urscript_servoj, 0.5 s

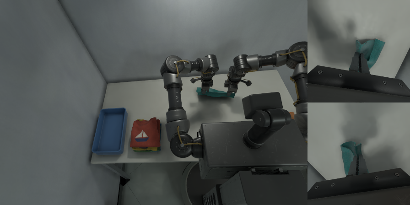R joints 110 11 -113 102 -67 16 100, 501 -86 100, -1 0 -100, -98 17 1, 4. L joints 109 8 -113 94 -69 17 75, 529 74 101, 0 0 -100, 98 -17 0, 4. Torso joints 636. Base. Camera -182 278 1074, 55 13 -83, 1 -99 -14
servoj([1.9254, 0.1843, -1.9684, 1.7782, -1.1759, 0.2797, 1.7526]) # right
rq_move(245) # right
servoj([1.9022, 0.1349, -1.9636, 1.6327, -1.2085, 0.3037, 1.3137]) # left
rq_move(246) # left
set_torso([0.636])
set_base([0.000, 0.000, 0.0000])

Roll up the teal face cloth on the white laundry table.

servoj([2.0580, 0.1983, -1.9056, 1.7994, -1.2319, 0.4172, 1.7209]) # right
rq_move(252) # right
servoj([2.0682, 0.1499, -1.9576, 1.6987, -1.2073, 0.4504, 1.4056]) # left
rq_move(252) # left
